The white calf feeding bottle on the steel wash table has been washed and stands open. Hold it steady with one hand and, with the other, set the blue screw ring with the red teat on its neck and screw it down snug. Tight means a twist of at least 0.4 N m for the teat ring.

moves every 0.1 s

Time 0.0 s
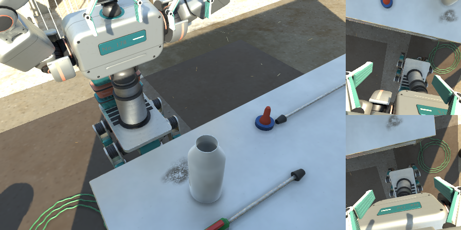C544 R453585447500600500414500449144e383551413 L513598476500600500414500449144e569569528

hold
R503505493498499498500 L505505497500496500500
R507512483496497495500 L514512493500491500496
R512523468493494490500 L526523486500483500500
R517533455490491486500 L537532480500475500497
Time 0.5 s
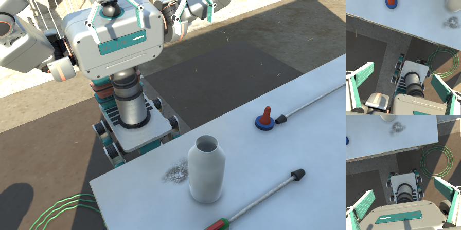C544 R455590441507600495417503445144e381554410 L519603473500600500421500439137e571571529

R520539446487489483500 L544538477500470500500
R522541443486488481500 L547540476500468500500
R523541442486487481500 L548541476500468500500
R523542442486487481500 L548542475500468499495
R522542442486488481500 L548542475500468499500
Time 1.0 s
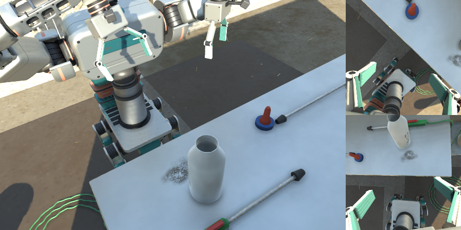C544 R464607416534592479430511430144e370569395 L538620462499600501457500410132e578583530

R522542442485488481500 L548542475500467499500
R522541443485488480500 L549542475499467499497
R522541443485488480500 L548542475499467499495
R522542443486488481500 L548542475499468499500
R522542442486488481500 L548542475500468499497
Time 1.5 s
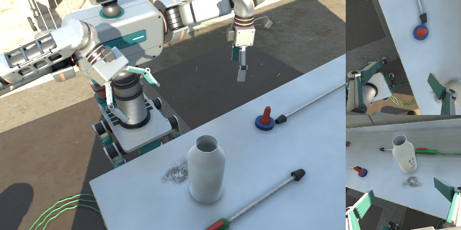C544 R472623394559575471445511418144e356593385 L556636452499600500499500400127e582594529

R523543444486488481500 L549542475500468499500
R525545446485488480500 L549542475500467499500
R530548453485488480500 L548542474499467499500
R536550461485488480500 L548542474499468499496
R536548472487489482500 L544538477499471499500e501526483
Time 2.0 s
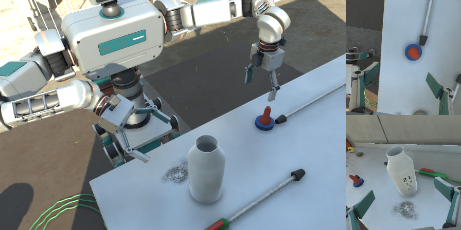C544 R486644371583547471465505407144e347619383 L578655440500600501549501413120e583604523

R533543482489491485500 L537532481499475499500
R523530491492494489500 L525522487499483499500
R514516497 L513511492499491499500
hold
R502502499
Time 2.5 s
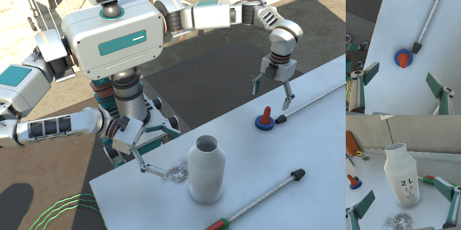C544 R493653368590534473472500404144e349634383 L586662435500600500565500424120e583610519

hold
hold
hold
R501501500 L500501500500500500495
R510504498 L500510500
R521509496 L500521501500500500486
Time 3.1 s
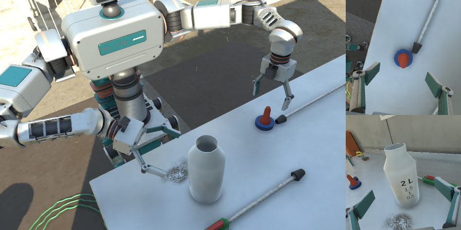C544 R494654368590534473471500404144e350634383 L586663435500600500565500424115e583611519

R535514493 L501536501
R545518490 L502546501500500501494
R548519489 L501550501
R547518489 L501550500
R540515490 L500543500
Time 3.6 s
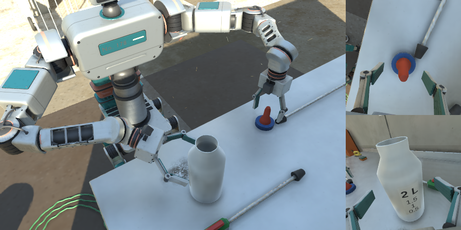C544 R511661364590534473472500404144e367639381 L587681436499600500565500424100e584620520

R532511492 L500535500
R523508494 L500526500
R516506496 L500518500
R509504497 L500510500
hold
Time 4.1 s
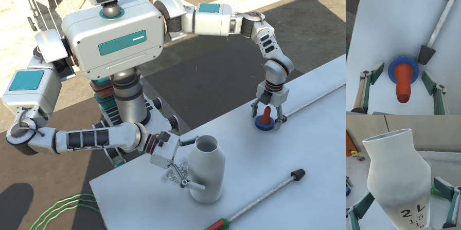C544 R521665361590534473472500404144e377641382 L587692436500600500565500424100e584625520

hold
hold
R500500500501500500460 L500500500500500500466
hold
hold
